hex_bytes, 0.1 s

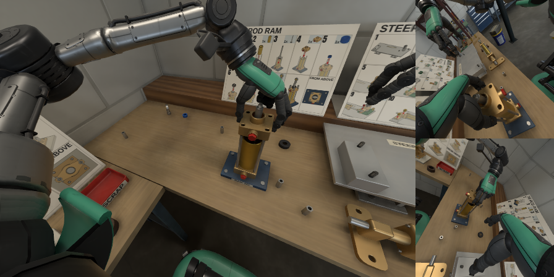R 317 135 175, 0 100 1, -72 0 69, 96, tips 15 -12 123, 24 105 124, 6 106 125, -10 40 66, -22 39 60. L 105 217 268, -1 100 -1, -92 -1 40, 65, tips 16 -6 125, 23 -86 126, 6 -86 125, -10 -43 56, -22 -42 51. Base. Head 24 36. Camera 1256, -5 71 71, 100 7 0

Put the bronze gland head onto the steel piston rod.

8008008008008008000008008008008008008008008008008008008008008008007F9801833800800800794800800800800800800800800800800800800800800800800800800800800
